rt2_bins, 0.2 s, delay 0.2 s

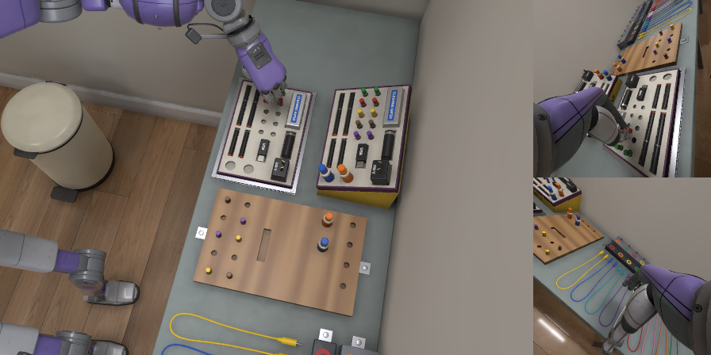R 362 -192 130, -10 0 -99, 99 0 -10, 96, tips 15 -12 123, 21 106 124, 4 106 125, -13 107 122. L 522 412 49, 11 9 -99, -63 78 0, 0, tips 15 -37 124, 16 -57 125, 7 -44 67, -10 -42 60. Base. Camera 572 -119 914, -4 37 -93, 100 7 -2

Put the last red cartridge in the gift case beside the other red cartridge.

0 128 128 128 128 128 128 0 128 128 128 128 128 128 128 128 128 128 128 128 128 128 126 128 128 128 255 128 130 128 128 127 128 128 128 128 128 128 128 128 128 128
